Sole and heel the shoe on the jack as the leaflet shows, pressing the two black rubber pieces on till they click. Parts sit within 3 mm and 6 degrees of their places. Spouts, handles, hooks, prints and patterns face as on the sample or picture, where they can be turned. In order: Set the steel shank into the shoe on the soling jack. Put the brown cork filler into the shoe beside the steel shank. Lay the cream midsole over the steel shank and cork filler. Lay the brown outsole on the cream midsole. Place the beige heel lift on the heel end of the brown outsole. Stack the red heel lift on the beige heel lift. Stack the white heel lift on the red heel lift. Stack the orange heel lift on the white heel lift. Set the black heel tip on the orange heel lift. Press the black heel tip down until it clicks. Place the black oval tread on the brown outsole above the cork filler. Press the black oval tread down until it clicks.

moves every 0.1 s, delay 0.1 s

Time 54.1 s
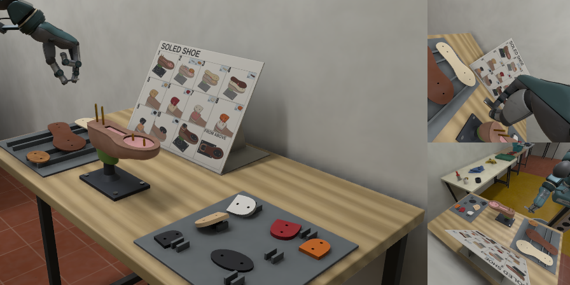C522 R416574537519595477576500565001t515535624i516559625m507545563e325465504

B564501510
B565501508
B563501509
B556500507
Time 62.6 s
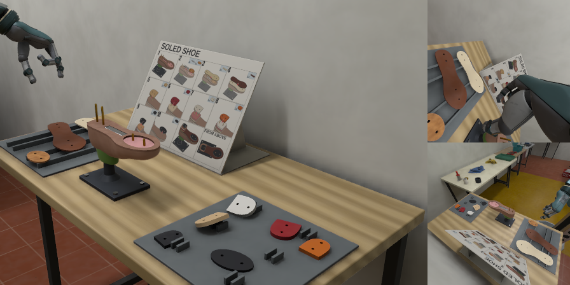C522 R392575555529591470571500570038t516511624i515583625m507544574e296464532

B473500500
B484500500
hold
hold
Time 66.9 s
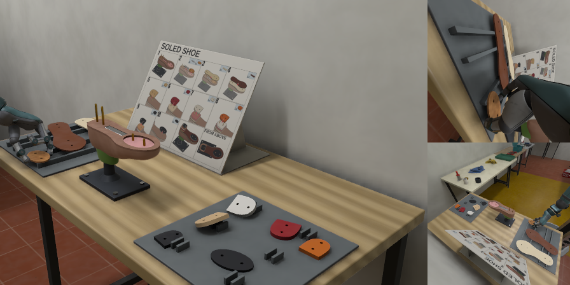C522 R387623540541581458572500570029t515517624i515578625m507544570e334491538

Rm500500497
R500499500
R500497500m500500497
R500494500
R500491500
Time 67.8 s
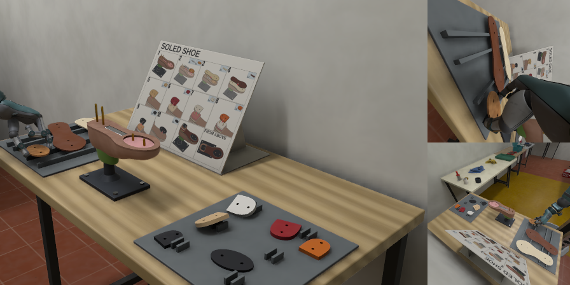C522 R387618541541581458572500570029t515517624i516578625m507544563e330487538

R509478504500499500500
R515464508500498500500
R519453510
R522447512500498500500
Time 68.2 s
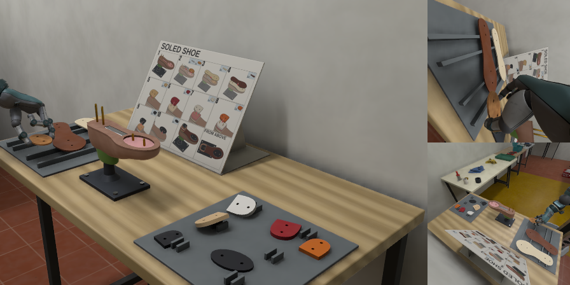C522 R392607543541581459570500571029t515517624i516578625m507544563e320478538

R522446513500498500500
R522446514500497500500
R521448514
R517458511500498500500
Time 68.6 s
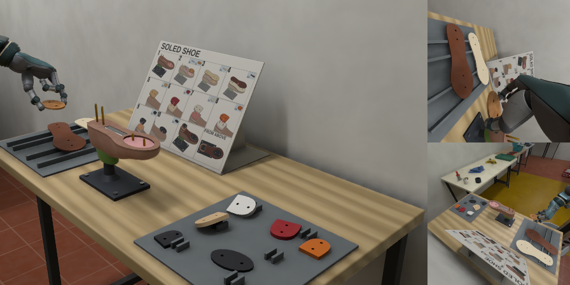C522 R401585548543581460568500573029t515517624i516578625m507544563e307470537

R512470508
R506485505
hold
R500500500
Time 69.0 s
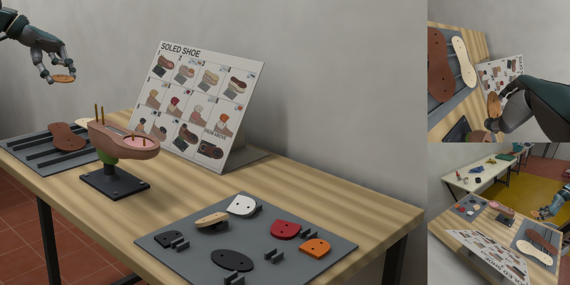C522 R405575551543582461567500574029t515517624i516578625m507544563e303468537

hold
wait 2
Rt502508499m500501500 B503500500
B510500500
B522500500
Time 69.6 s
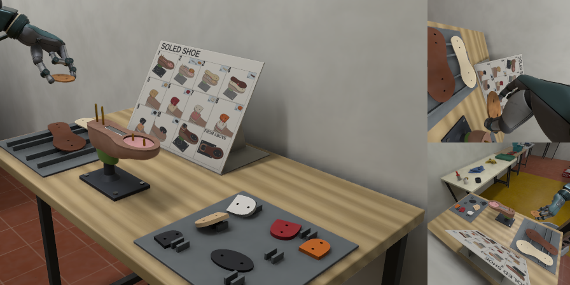C522 R406575550543581461567500574029t516517624i516578625m507545563e304468536

B534500499
B545500499
B554500499
B561500500
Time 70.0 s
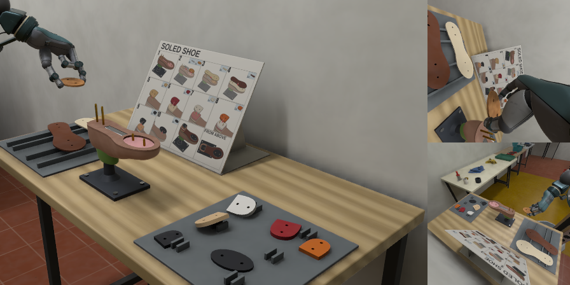C522 R417575537543581461567500574029t517517624i516578625m507545563e316468523

B566500500
B569500500
B571500499
Rt499508499 B570500499
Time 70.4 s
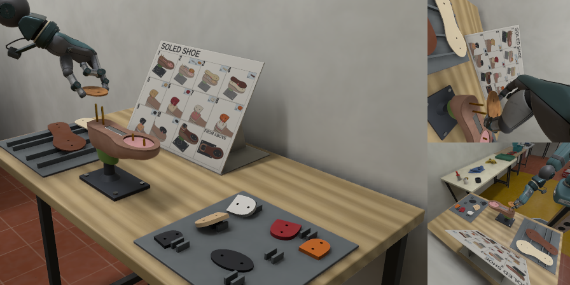C522 R436575517543581461567500574029t517517624i516578625m507545563e335468503

B567500499
B561500500
B553500500
B544500500
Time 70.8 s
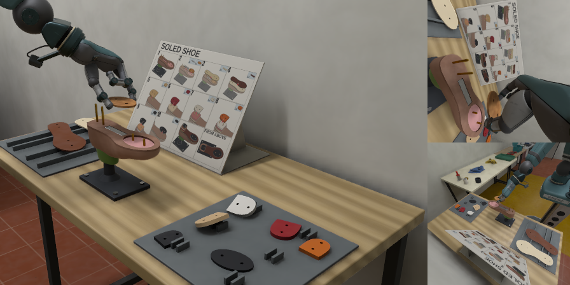C522 R454575498543582461568500574029t516517624i516578625m507545563e352468484

B533500499
B522500499
hold
hold
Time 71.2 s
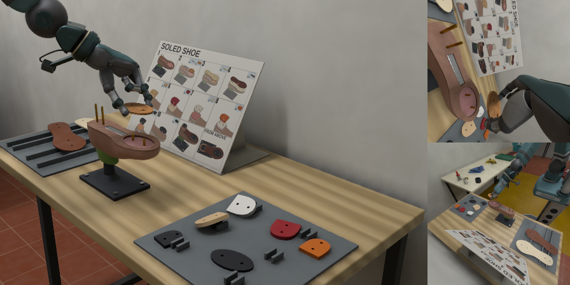C522 R461575490543582461568500574029t515517624i516578625m507545563e359468477

hold
hold
hold
hold
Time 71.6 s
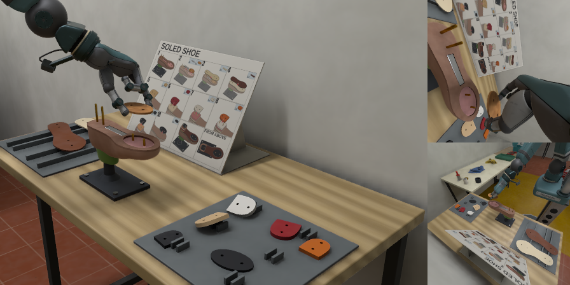C522 R460575490543581461568500574029t515517624i516578625m507545563e358468477

hold
R499509501
R499519502501500500500
R498528504
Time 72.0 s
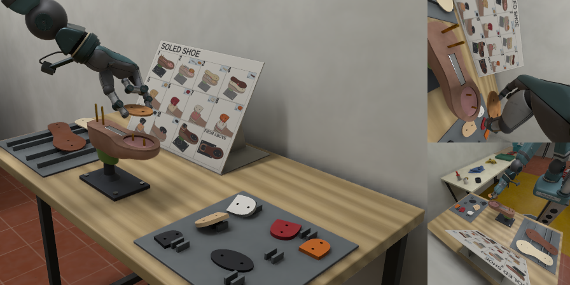C522 R460579491543582461568500574029t515517624i516578625m507545563e361469477

R498531505501500499500
R498525504
R499516502
R499507501
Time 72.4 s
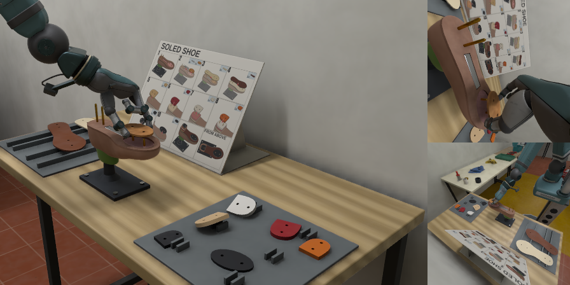C522 R459589492543582462568498574029t515517624i516578625m507545563e367473479

R499502501500500500500
hold
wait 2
R500501499
R500503499
